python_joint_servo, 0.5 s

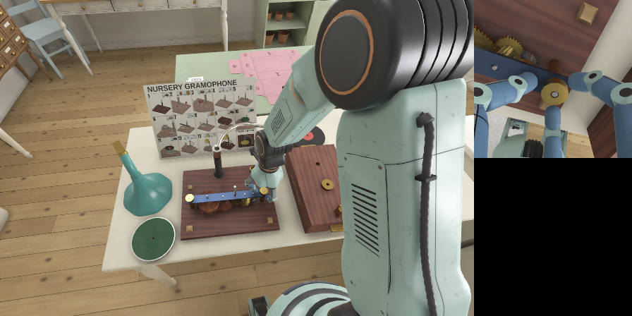R joints -9 29 125 -2 21 112, 377 61 90, -1 0 -100, -20 -98 0, 37, tips 0 -26 147, 23 13 146, -23 13 146. Torso joints 304. Base. Head -8 54. Camera 43 200 759, 58 -8 -81, -14 -99 0
arm.servo_j([-0.153, 0.498, 2.186, -0.032, 0.364, 1.951])
arm.gripper.move(0.037)
arm.move_thumb(0.000, -0.026, 0.147)
arm.move_index(0.023, 0.013, 0.146)
arm.move_middle(-0.023, 0.013, 0.146)
torso.move(0.304)
base.move(0.000, 0.000, 0.000)
head.move(-0.142, 0.943)

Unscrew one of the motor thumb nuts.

arm.servo_j([-0.153, 0.498, 2.189, -0.033, 0.359, 2.919])
arm.move_thumb(0.000, -0.026, 0.146)
arm.move_index(0.023, 0.013, 0.147)
arm.move_middle(-0.022, 0.013, 0.146)
head.move(-0.144, 0.943)
